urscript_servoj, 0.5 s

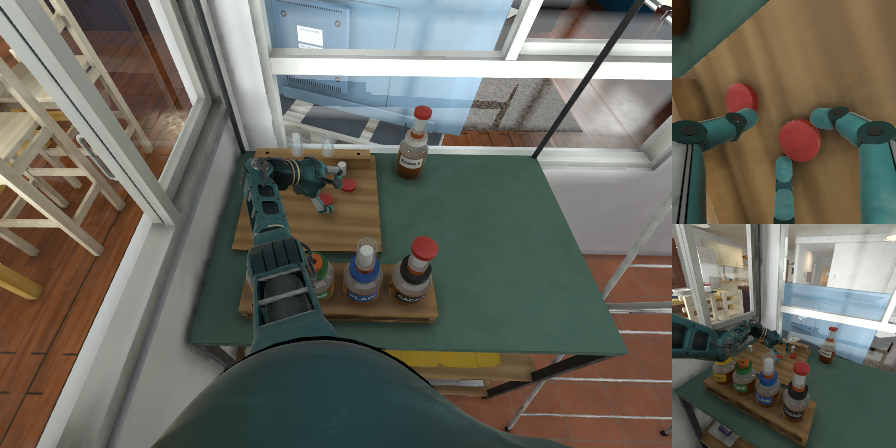R joints -10 46 40 -69 -75 -92, 673 -68 35, 20 -44 -87, -37 79 -48, 60, tips 0 -38 152, 33 19 152, -33 19 152. Torso joints 610. Base. Head -8 55. Camera 101 -10 714, 57 -8 -82, -14 -99 0
servoj([-0.1717, 0.8039, 0.7066, -1.2072, -1.3091, -1.6122])
rq_move(151)
set_thumb([0.000, -0.038, 0.152])
set_index([0.033, 0.019, 0.152])
set_middle([-0.033, 0.019, 0.152])
set_torso([0.610])
set_base([0.000, 0.000, 0.0000])
set_head([-0.1401, 0.9609])

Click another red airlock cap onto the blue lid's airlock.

servoj([-0.1718, 0.8055, 0.6999, -1.2087, -1.3077, -1.6071])
rq_move(182)
set_thumb([0.000, -0.029, 0.151])
set_index([0.023, 0.013, 0.150])
set_middle([-0.023, 0.013, 0.150])
set_base([0.000, 0.000, 0.0002])
set_head([-0.1372, 0.9612])
